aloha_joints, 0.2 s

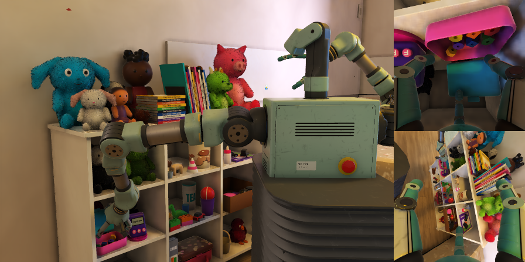R joints 96 31 -42 99 -94 96 -148, 439 -17 674, 6 85 -52, 92 15 35, 142, tips 0 -82 147, 71 41 147, -71 41 147. L joints 16 87 -72 89 2 -35 72, 348 706 82, 54 45 -71, -82 49 -30, 104, tips 0 60 147, 52 -30 146, -52 -30 147. Torso joints 28. Camera -971 277 657, 99 6 -14, 6 -100 -1
[0.278, 1.512, -1.250, 1.559, 0.040, -0.603, 1.249, 0.73, 0.000, 0.060, 0.147, 0.052, -0.030, 0.146, -0.052, -0.030, 0.147, 1.677, 0.546, -0.740, 1.731, -1.636, 1.667, -2.590, 1.00, 0.000, -0.082, 0.147, 0.071, 0.041, 0.147, -0.071, 0.041, 0.147, 0.028]

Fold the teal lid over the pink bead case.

[0.263, 1.516, -1.246, 1.584, 0.026, -0.680, 1.339, 0.73, 0.000, 0.060, 0.147, 0.052, -0.030, 0.146, -0.052, -0.030, 0.146, 1.677, 0.546, -0.740, 1.731, -1.636, 1.667, -2.590, 1.00, 0.000, -0.082, 0.147, 0.071, 0.041, 0.147, -0.071, 0.041, 0.147, 0.028]
